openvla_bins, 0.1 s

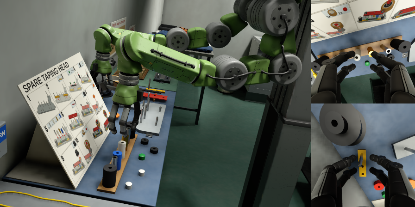R -257 -57 1409, -17 92 36, 85 32 -41, 31, tips 18 -24 147, 18 24 146, -18 24 146, -18 -24 146. L -98 77 969, -12 93 35, 37 -29 88, 38, tips 18 27 147, 18 -27 147, -18 -27 147, -18 27 147. Base. Camera 525, 13 -93 -35

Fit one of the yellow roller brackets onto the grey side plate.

128 131 129 128 128 128 64 128 128 128 128 128 128 128 128 128 128 128 128 128 128 128 128 128 128 76 128 128 128 128 128 128 128 128 128 128 128 128 128 128 128
